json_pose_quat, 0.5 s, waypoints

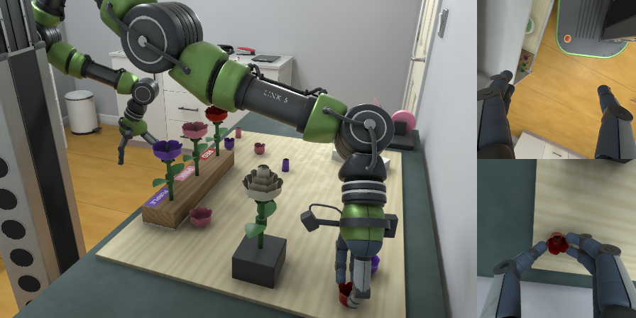R 651 -497 883, 0 0 -100, 8 100 0, 28, tips 0 -23 145, 12 23 147, -12 21 147. L 141 220 768, 15 0 -99, -99 0 -15, 126, tips 0 75 145, 12 -74 147, -12 -74 147. Base. Camera 481 -947 1308, -1 91 -42, 100 1 0
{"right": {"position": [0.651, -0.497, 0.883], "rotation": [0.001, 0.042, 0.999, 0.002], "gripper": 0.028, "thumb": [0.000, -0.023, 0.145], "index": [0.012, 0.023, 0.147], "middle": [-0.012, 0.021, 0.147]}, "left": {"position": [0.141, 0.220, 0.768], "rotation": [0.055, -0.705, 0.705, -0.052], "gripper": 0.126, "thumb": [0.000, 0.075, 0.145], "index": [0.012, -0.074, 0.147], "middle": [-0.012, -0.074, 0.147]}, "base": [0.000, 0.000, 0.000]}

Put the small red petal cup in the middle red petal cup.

{"right": {"position": [0.650, -0.495, 0.903], "rotation": [0.000, 0.025, 1.000, 0.002], "gripper": 0.012, "thumb": [0.000, -0.019, 0.144], "index": [0.012, 0.021, 0.146], "middle": [-0.012, 0.020, 0.146]}, "left": {"rotation": [0.055, -0.705, 0.705, -0.053]}}
